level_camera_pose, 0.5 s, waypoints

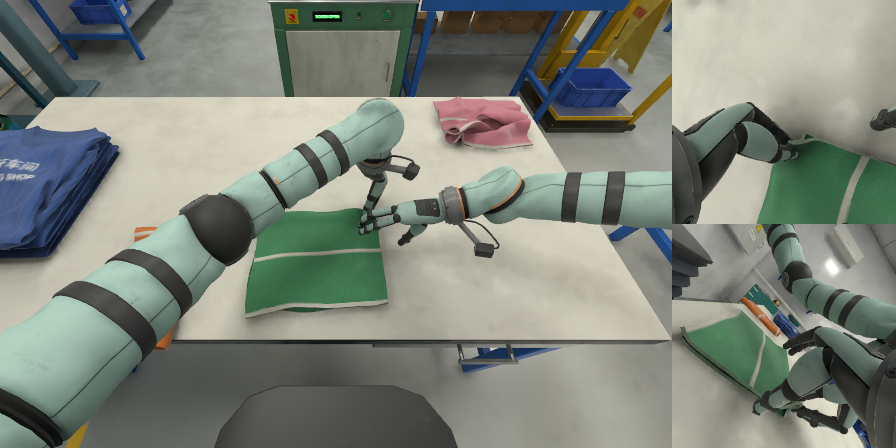R 89 448 274, -51 86 0, -86 -51 0, 80, tips 13 -7 104, 18 86 105, 3 86 106. L 68 480 353, -25 83 -50, -37 -56 -74, 2, tips 12 -29 106, 15 -43 106, 4 -43 106. Base. Head 0 46. Camera 1307, 0 83 56, 100 0 0
R522612318449586500414449500080t500500500i500500500m500500500 L517620338475583450463444426002t500500500i500500500m500500500 B500500500 E500500

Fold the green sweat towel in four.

R520616319449586500414449500080t500500501 L516611337472586457453449428000t503477492i502513494m500508496 E500499
